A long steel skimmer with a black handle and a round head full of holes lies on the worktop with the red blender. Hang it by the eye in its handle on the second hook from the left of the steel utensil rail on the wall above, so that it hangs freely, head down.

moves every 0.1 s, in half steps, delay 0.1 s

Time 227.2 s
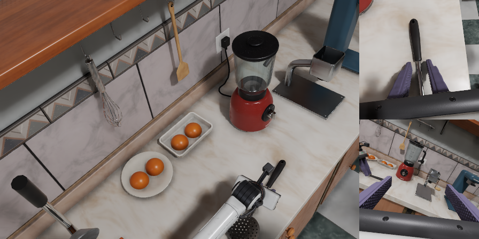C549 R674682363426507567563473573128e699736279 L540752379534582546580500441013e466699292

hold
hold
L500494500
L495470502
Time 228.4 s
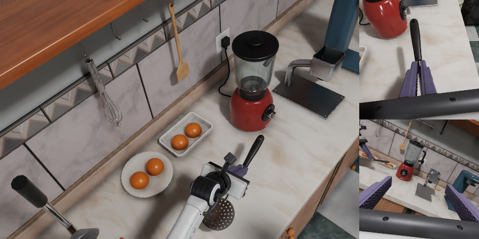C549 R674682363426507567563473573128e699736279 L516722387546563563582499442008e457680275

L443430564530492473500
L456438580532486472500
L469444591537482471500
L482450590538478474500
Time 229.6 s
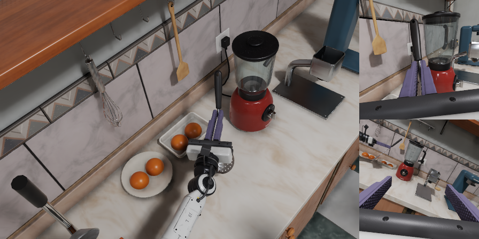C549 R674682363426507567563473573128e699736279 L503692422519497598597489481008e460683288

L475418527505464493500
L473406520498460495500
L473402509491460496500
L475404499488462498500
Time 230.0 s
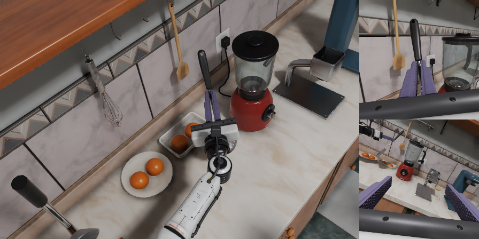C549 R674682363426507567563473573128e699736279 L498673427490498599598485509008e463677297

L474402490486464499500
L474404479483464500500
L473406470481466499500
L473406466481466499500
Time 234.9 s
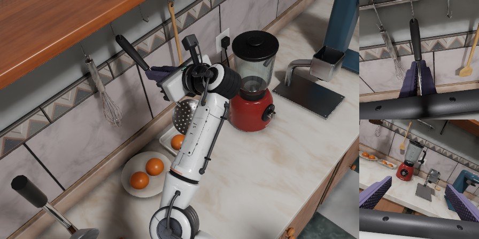C549 R674682363426507567563473573128e699736279 L460639411434537565570500571008e476652312

L479534520523502524500
L479532522523500524500
L476528523525500525500
L475526525525500525500
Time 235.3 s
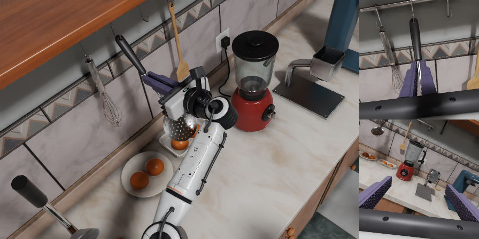C549 R674682363426507567563473573128e699736279 L455647416429507570570500571008e469664306

L473524524525500525500
L475520527525500525500e498520499
L472518528525500525500e503520508
L470514527525500525500
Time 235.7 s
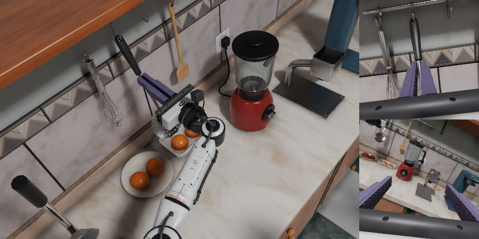C549 R674682363426507567563473573128e699736279 L449651422430480569570499571008e468670306

L470512527524500527500
L472508528524500527500
L475506527523500524500
L478504524520500521500
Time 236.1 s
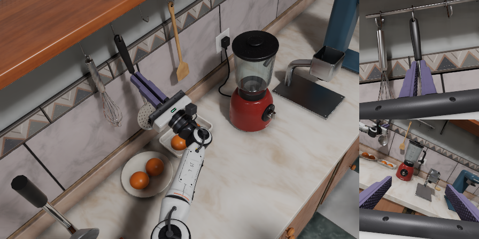C549 R674682363426507567563473573128e699736279 L443654428436457564570500571008e471675311

L489502513513500511500
hold
R501500498 L501498498
hold
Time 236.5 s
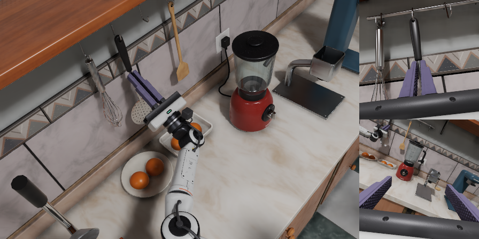C549 R674682363426507567563473573128e699736279 L441654430439448560571499571008e476678316

L500498500499500502540
L500498500499500502540
L501498498502500501540
L501498498502500501540
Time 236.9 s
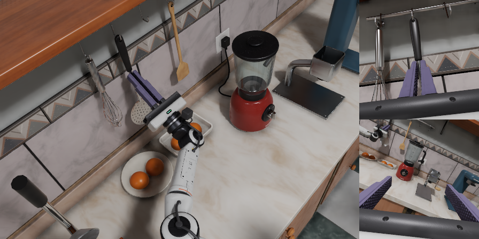C549 R674682363426507567563473573128e699736279 L441654430440447560571500571008e476678316

L500500500500500500540
L498502499500500500533
L500500500
hold
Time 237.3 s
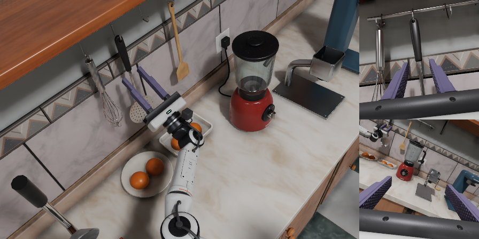C549 R674682363426507567563473573128e699736279 L441654430440447560571500571060e476678316

L503500497
L518502481
L538504463
L550506449
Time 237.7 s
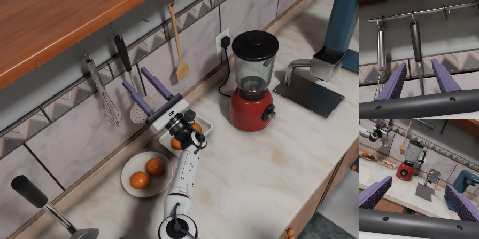C549 R674682363426507567563473573128e699736279 L446654426440447560571500571060e473678313

L557506443
L560506440500500500500
L559506442
L553506448e489496483
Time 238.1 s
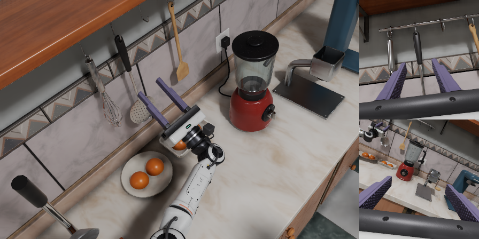C549 R674682363426507567563473573128e699736279 L457656415440448561571500570060e469678307

L543504457
L525502473
hold
hold
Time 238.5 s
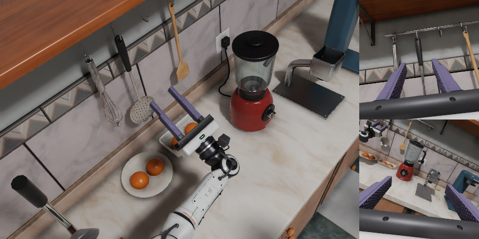C549 R674682363426507567563473573128e699736279 L464657407440448560571500571060e467678303

hold
hold
hold
hold
hold
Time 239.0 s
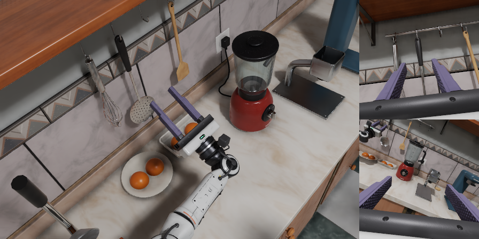C549 R674682363426507567563473573128e699736278 L464657407440447560571500571060e467678304

hold
hold
hold
hold
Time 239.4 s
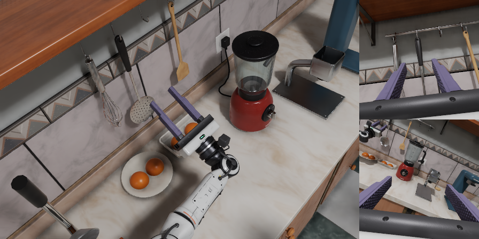C549 R674682363426507567563473573128e699736278 L464657407440447560571500571060e467678304

hold
hold
hold
hold
hold
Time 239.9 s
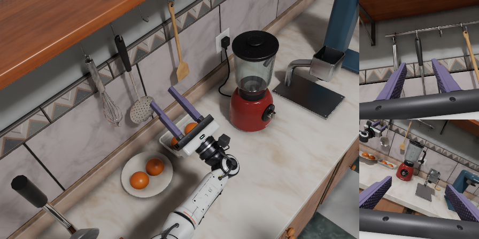C549 R674682363426507567563473573128e699736278 L464657407440447560571500571060e467678304

done
